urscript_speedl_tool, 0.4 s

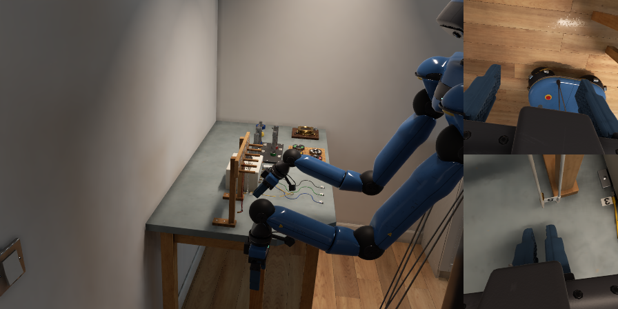R 134 823 1610, -57 81 15, 26 0 97, 15. L 106 831 1073, 0 100 0, 25 0 97, 94. Base. Camera 888, 1 37 93, 100 -3 0

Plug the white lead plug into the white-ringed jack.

speedl(in_tool([0.010, 0.003, 0.011, 0.00, 0.00, 0.00]), a=5) # right
rq_move(214) # right
speedl(in_tool([0.000, 0.000, 0.000, 0.00, 0.00, 0.00]), a=5) # left
rq_move(0) # left
set_base([0.000, 0.000, 0.000])
